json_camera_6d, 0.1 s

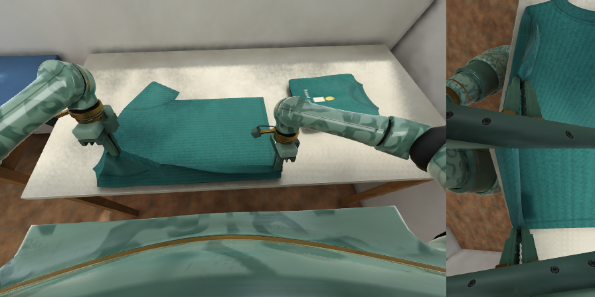R 184 58 604, 2 74 67, -5 -67 74, 6. L -321 4 522, 2 69 72, -4 -72 69, 5. Base. Camera 1426, 0 -47 -89
{"right": {"position": [0.184, 0.058, 0.604], "rotation": [-0.998, 0.052, -0.026, -0.054, -0.672, 0.739], "gripper": 0.006}, "left": {"position": [-0.321, 0.004, 0.522], "rotation": [-0.999, 0.047, -0.015, -0.044, -0.721, 0.691], "gripper": 0.005}, "base": [0.000, 0.000, 0.000]}

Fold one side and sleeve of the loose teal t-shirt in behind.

{"right": {"position": [0.184, 0.054, 0.610], "rotation": [-0.998, 0.051, -0.027, -0.054, -0.645, 0.762], "gripper": 0.007}, "left": {"position": [-0.322, -0.007, 0.544], "rotation": [-0.999, 0.047, -0.014, -0.044, -0.739, 0.672], "gripper": 0.007}, "base": [0.000, 0.000, 0.000]}
